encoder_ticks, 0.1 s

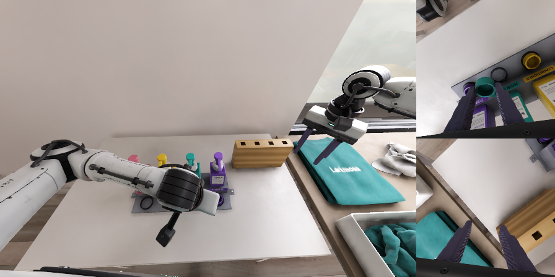R joints 97 55 -97 94 -86 89 -101, 490 -311 197, 0 0 -100, 65 76 0, 56. L joints 65 26 -88 133 50 -98 88, 329 52 105, 29 -6 -96, 23 97 1, 39. Torso joints 393. Base. Camera 151 7 585, 71 7 -71, 10 -100 0
3154,2672,950,3118,1069,3061,903,56,2789,2349,1048,3557,2618,929,3052,39,393,0,0,2048

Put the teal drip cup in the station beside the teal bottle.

3153,2672,949,3117,1069,3061,902,56,2724,2358,996,3530,2463,904,3201,35,393,0,0,2048
